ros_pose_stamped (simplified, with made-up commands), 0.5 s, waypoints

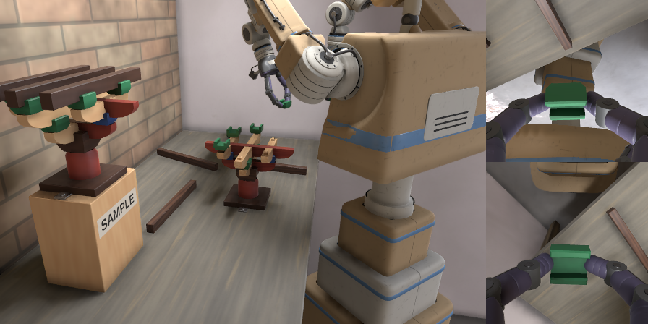R 285 -36 243, 0 0 -100, 1 100 0, 26, tips 0 -20 145, 0 23 146. L 360 98 220, -47 -15 -87, 30 -95 0, 27, tips 0 21 145, 0 -22 146. Base. Camera -562 829 487, 78 -50 -37, -53 -85 1
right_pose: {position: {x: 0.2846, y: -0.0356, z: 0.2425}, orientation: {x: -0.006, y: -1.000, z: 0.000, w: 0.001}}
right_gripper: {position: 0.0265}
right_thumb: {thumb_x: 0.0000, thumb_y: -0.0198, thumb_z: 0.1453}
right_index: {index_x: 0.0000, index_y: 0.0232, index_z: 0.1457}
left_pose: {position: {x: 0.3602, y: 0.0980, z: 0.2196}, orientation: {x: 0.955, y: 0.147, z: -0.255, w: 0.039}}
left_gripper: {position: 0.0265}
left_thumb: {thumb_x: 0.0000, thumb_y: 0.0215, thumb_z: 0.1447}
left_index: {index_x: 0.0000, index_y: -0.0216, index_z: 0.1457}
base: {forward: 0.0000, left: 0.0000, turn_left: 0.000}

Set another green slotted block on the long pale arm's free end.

right_pose: {position: {x: 0.2847, y: -0.0351, z: 0.2426}, orientation: {x: -0.006, y: -1.000, z: 0.001, w: 0.001}}
right_gripper: {position: 0.0116}
right_thumb: {thumb_x: 0.0000, thumb_y: 0.0063, thumb_z: 0.1332}
right_index: {index_x: 0.0000, index_y: -0.0176, index_z: 0.1237}
left_pose: {position: {x: 0.3448, y: 0.1220, z: 0.2406}, orientation: {x: 0.958, y: 0.125, z: -0.257, w: 0.033}}
left_gripper: {position: 0.0116}
left_thumb: {thumb_x: 0.0000, thumb_y: -0.0052, thumb_z: 0.1328}
left_index: {index_x: 0.0000, index_y: 0.0167, index_z: 0.1249}
